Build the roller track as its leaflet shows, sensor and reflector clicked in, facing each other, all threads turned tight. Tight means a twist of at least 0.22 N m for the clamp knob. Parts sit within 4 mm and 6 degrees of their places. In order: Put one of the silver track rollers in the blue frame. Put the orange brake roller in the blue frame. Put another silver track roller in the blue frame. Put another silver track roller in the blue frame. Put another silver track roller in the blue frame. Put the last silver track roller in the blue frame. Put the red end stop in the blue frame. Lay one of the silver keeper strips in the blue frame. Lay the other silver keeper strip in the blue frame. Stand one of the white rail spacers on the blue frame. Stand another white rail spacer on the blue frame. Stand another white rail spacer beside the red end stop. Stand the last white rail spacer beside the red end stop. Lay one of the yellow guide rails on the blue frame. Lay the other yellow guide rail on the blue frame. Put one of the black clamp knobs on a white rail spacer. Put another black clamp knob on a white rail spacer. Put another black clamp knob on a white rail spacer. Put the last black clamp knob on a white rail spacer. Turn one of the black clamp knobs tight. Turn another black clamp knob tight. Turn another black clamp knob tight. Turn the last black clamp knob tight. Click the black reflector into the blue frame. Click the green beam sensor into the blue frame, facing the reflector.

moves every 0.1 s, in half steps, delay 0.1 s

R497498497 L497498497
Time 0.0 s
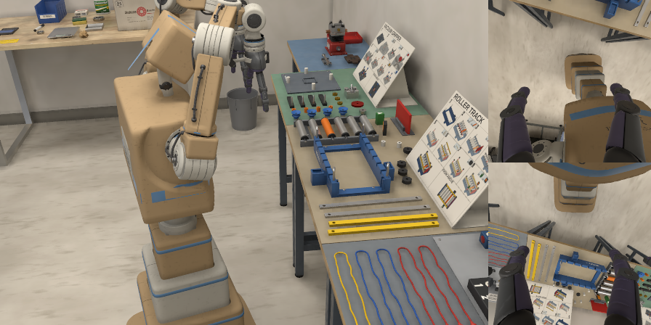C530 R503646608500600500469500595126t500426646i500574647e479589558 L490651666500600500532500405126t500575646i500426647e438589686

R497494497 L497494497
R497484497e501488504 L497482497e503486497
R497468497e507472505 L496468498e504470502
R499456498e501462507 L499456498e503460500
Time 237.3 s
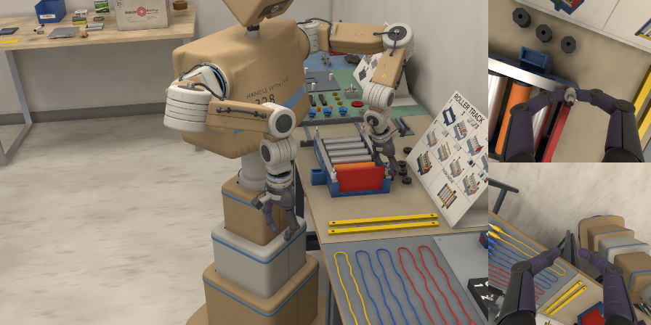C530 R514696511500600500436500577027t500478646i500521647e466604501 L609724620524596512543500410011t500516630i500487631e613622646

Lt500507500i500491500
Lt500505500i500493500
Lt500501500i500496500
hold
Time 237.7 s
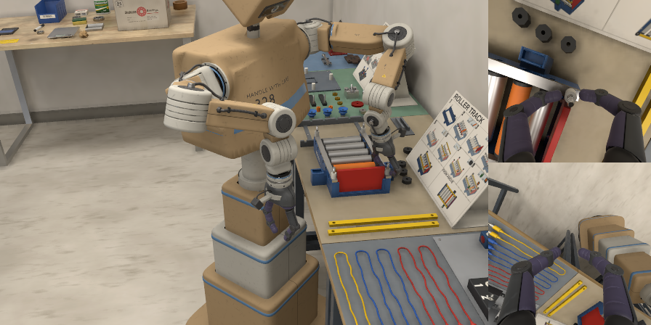C530 R514696511500600500436500577027t500478646i500521647e466604501 L609724620524596512543500410026t500523629i500480631e614622646

hold
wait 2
L498480501
L498460501499498498500t500499501i500501500
L496440498496488498500e498456504
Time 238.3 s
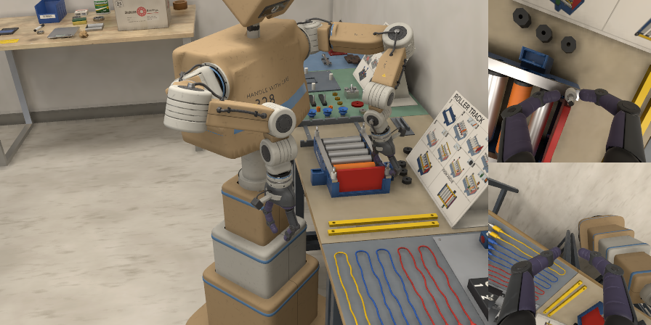C530 R514696511500600500436500577027t500478646i500521647e466604501 L609723620524596512543500410026t500522630i500479631e614621646

L492432491493476501500e496448508
L488452476486454501500
L484474464477432500500e490480490
L482488455474416500500e491492482
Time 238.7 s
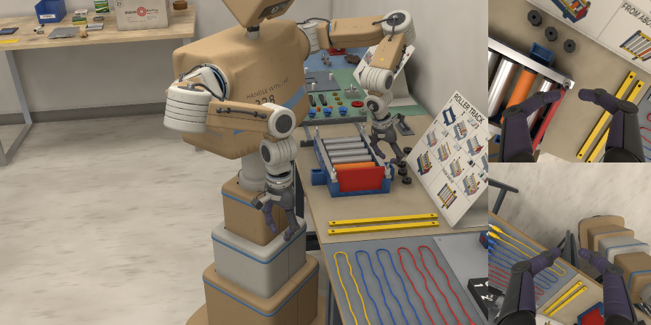C530 R514696511500600500436500577027t500478646i500521647e466605501 L607711617522597510560494421024t500521631i500480631e613612647

L478496451473406501500e493510482
L477500452473404504500e496522485
L477498452474404506500e497524487
L477498449475402507500e496524485
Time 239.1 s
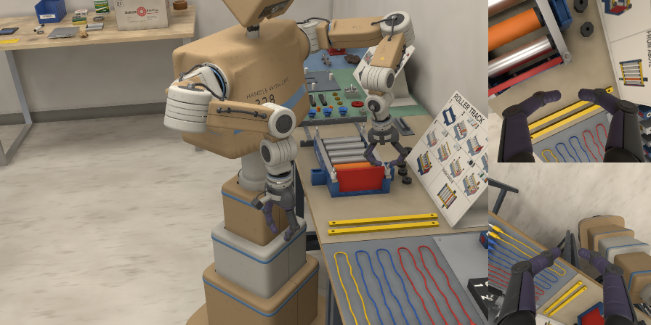C530 R514696511500600500436500577027t500478646i500521647e466604501 L603710606517599504596484479024t500521631i500480631e611613644

L477498449476402509500e493522485
L477498449479402512500e493518485
L477496452480404514500e489506483
L477496449481402515500e489512480
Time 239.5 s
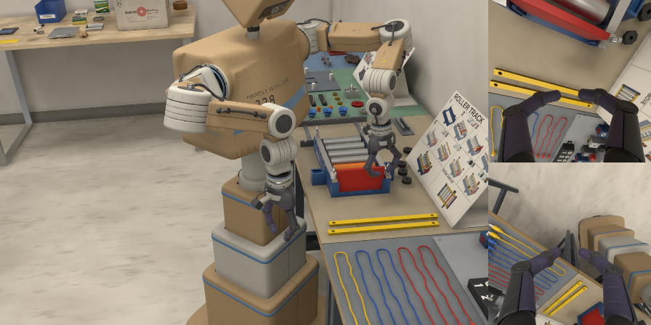C530 R514696511500600500436500577027t500478646i500521647e466604501 L598710594510599497585493552024t500521631i500480631e610617640

L478498451484404515500e491522482
L480500457486412514500
L481504464488422514500
L486516470492440512500
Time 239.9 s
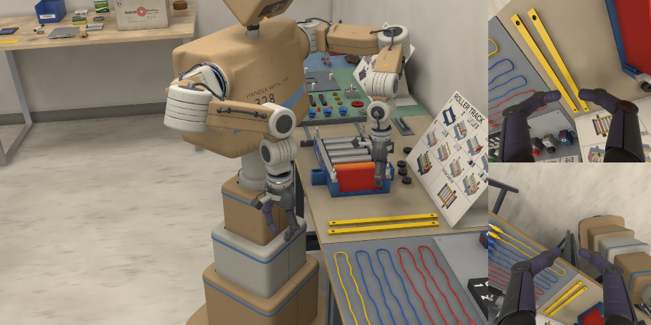C530 R514696511500600500436500577027t500478646i500521647e466604501 L593710583504599490530508595024t500521631i500480631e608621636

L491534482493460508500
L494536492495478504500
L497528500
L500514503498498501500
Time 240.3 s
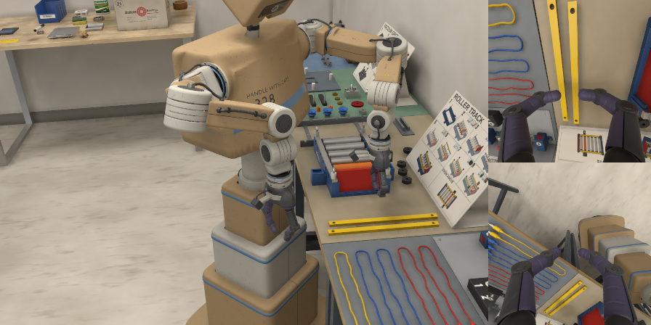C530 R514696511500600500436500577027t500478646i500521647e466604501 L591716577501599486496514599024t500521631i500480631e606628634

hold
hold
hold
hold
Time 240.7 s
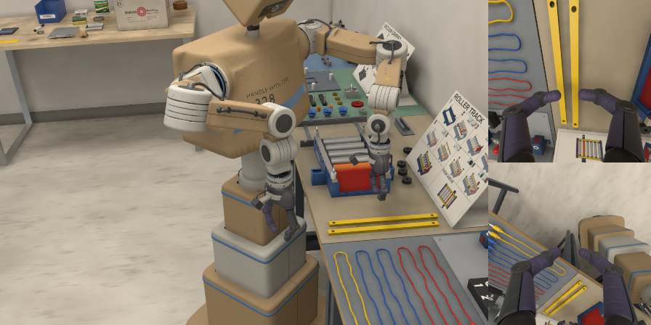C530 R514696511500600500436500577027t500478646i500521647e466604501 L591718577501599486495514599024t500521631i500480631e606630634

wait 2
L507516505
L515538503
L524562504
L527580504
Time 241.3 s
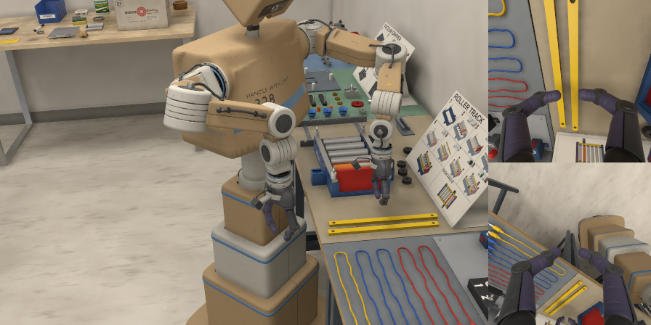C530 R514696511500600500436500577027t500478646i500521647e466604501 L593725577500599486495514599024t500521631i500480631e606632634

L518574503
L507560502499502498500
L500538503
L498522504
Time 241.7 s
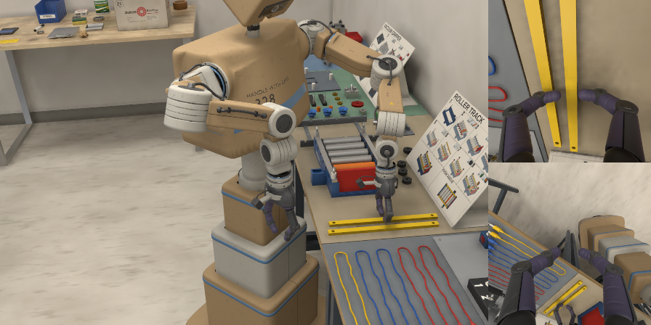C530 R514696511500600500436500577027t500478646i500521647e466604501 L596740577500599486496514599024t500521631i500480631e603642633

L498508504
hold
L500500503
Lt500496500i500505500
hold
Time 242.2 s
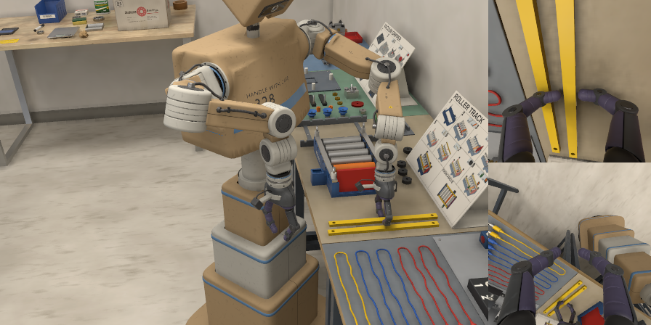C530 R514696511500600500436500577027t500478646i500521647e466604501 L596742577501599486496514599023t500520630i500480630e602644633

Li500505500
Lt500497500i500505500
Lt500500499i500504498
Lt500494496i500513493
Lt500488492i500521486
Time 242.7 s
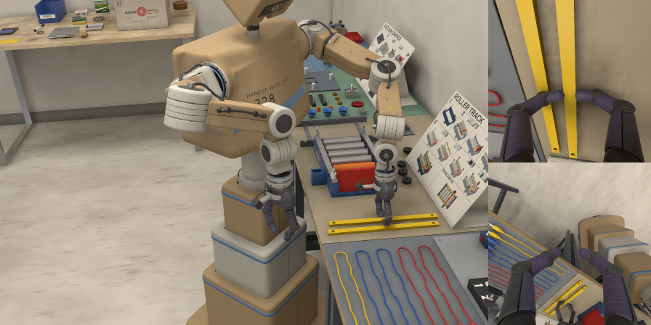C530 R514696511500600500436500577027t500478646i500521647e466604501 L596742577501599486496514599015t500516630i500485631e602644633

Lt500486491i500522485
Lt500484491i500522486
hold
hold
L500488503e501488494
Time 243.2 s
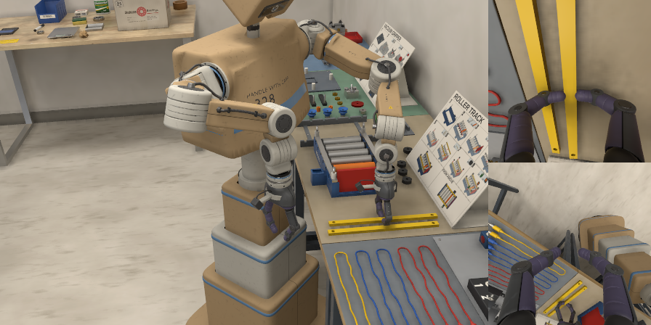C530 R514696511500600500436500577027t500478646i500521647e466604501 L596742577501599486496514599012t500516629i500487629e602644633

L500474503
L500444503
L500414503
L500394510500502500500
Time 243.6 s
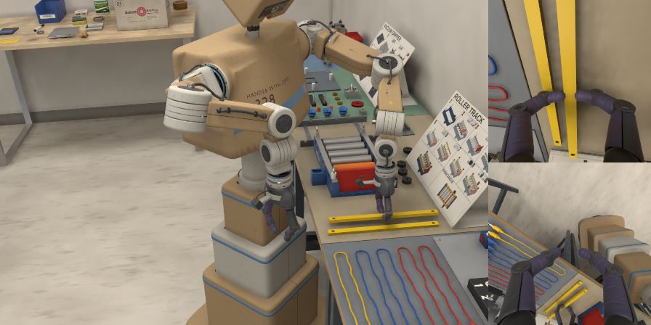C530 R514696511500600500436500577027t500478646i500521647e466604501 L596736577501599486496514599012t500516630i500487630e604640634

L501384520502508499500
L504386543503522497500e528420531
L508404568505536496500e528414547
L511438594507550497500e530430563
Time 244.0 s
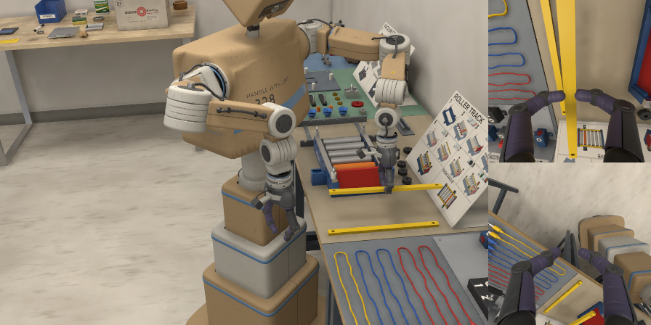C530 R514696511500600500436500577027t500478646i500521647e466604501 L597712582502599486504514599012t500516630i500487630e610624640

L513464615509562495500e533454579
L514482622508566494500e532472587
L514496622509566495500e526488587
L514498625509568495500e520492592
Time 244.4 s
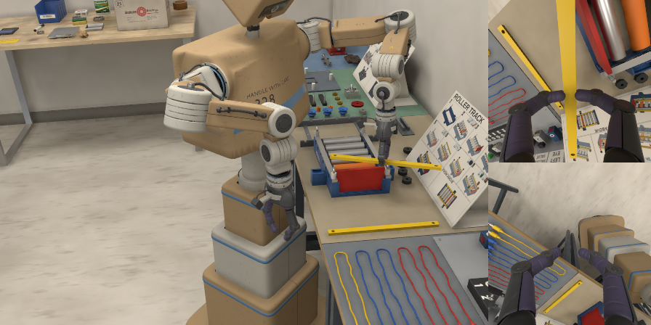C530 R514696511500600500436500577027t500478646i500521647e466604501 L600704604501599490545509589012t500516630i500487630e617613657

L512500624507568497500e515492601
L514498622509568498500
L514498625509568498500
L513498618509564498500
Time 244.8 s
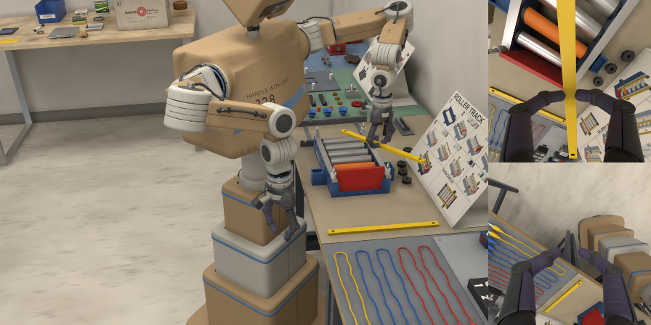C530 R514696511500600500436500577027t500478646i500521647e466604501 L603704631500600494583503555012t500515630i500487630e621612680

L511502606507560499500
L509516585507548499500
L505530563504534499500
L502534532503518500500
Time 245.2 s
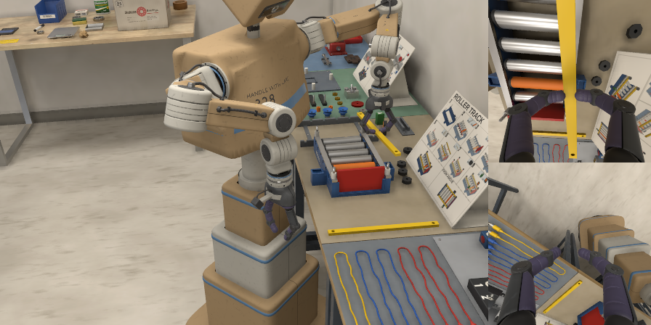C530 R514696511500600500436500577027t500478646i500521647e466604501 L606705654500600498599500514012t500515630i500487630e618615702

L500528513
L498514504
Lt500484489i500523486
L497498500
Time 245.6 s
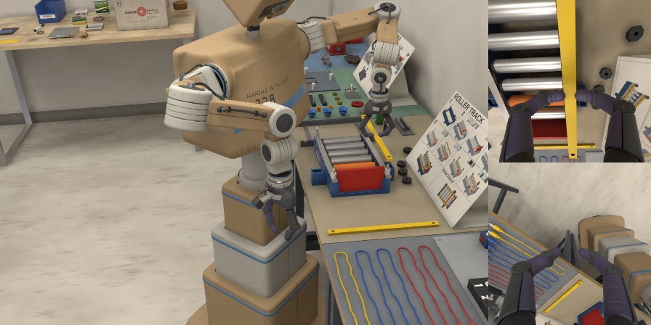C530 R514696511500600500436500577027t500478646i500521647e466604501 L606712658499600500600501506012t500515630i500487630e617619705

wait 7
L497496500
hold
hold
L497498500
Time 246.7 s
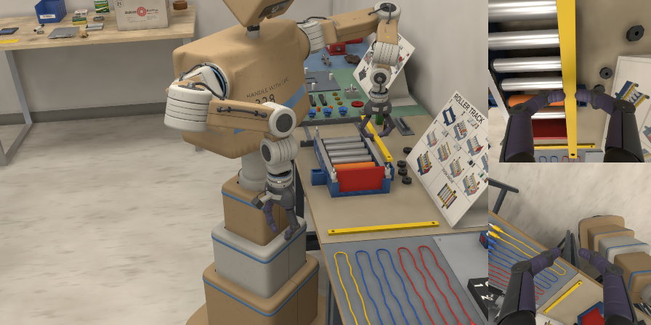C530 R514696511500600500436500577027t500478646i500521647e466604501 L606712658500600500600500506012t500516630i500487630e617619704

hold
hold
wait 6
L498498501502500499500
L498502501
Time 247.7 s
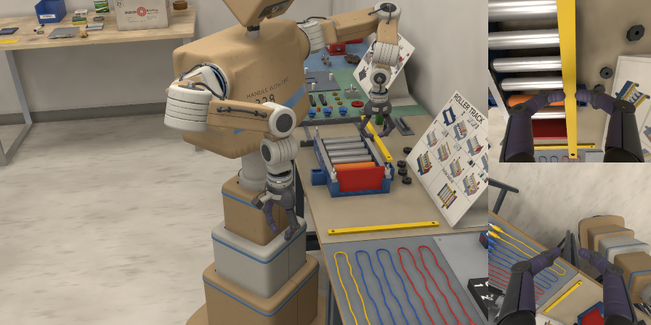C530 R514696511500600500436500577027t500478646i500521647e466604501 L606712658500600500600500506012t500516630i500487630e617619704

L497506500503500500500
L497506500503500500500
L497504503
L497502505
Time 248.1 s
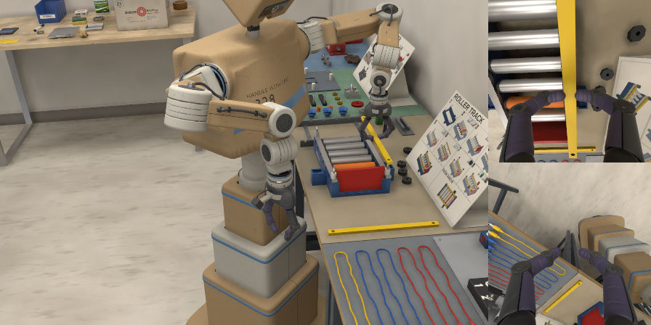C530 R514696511500600500436500577027t500478646i500521647e466604501 L606714658500600502600500506012t500516630i500487630e618620702

hold
L496498501
L496500498
L497500497e503490485
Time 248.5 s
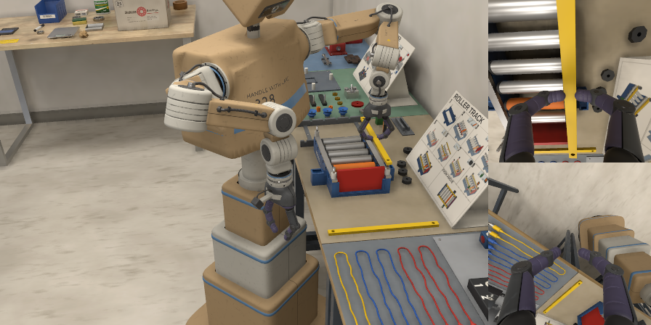C530 R514696511500600500436500577027t500478646i500521647e466604501 L605714658500600502600500506012t500515630i500487630e618620702

L500498497e502492486
L503498497e501502494
L501498502500500500500
L501498504
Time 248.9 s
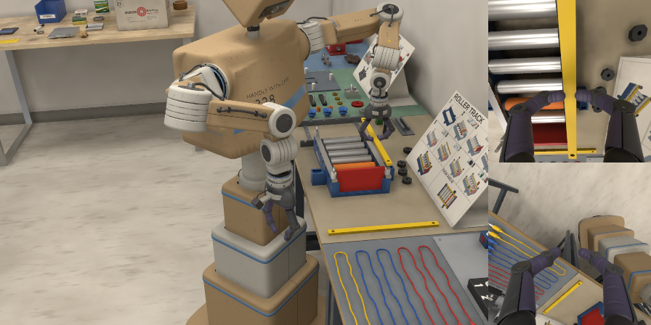C530 R514696511500600500436500577027t500478646i500521647e466604501 L606714657500600502600500506012t500515630i500487630e618619701

L499500506
L495500504
L494500502
L493498501t500484488i500522487
